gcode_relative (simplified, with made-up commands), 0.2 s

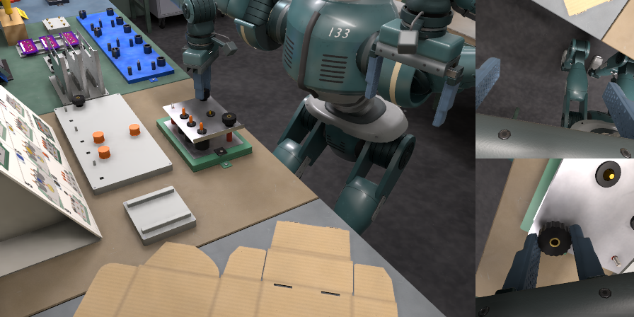R 282 -212 92, 0 0 -100, 91 43 0, 32. L 308 319 284, 0 0 -100, 0 -100 0, 110. Base. Camera 958 595 657, -57 -57 -60, -71 70 0

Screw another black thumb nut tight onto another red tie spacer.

T1 G91 G1 X0.0 Y0.0 Z0.0 A0.0 B0.0 C-23.7 S21.4
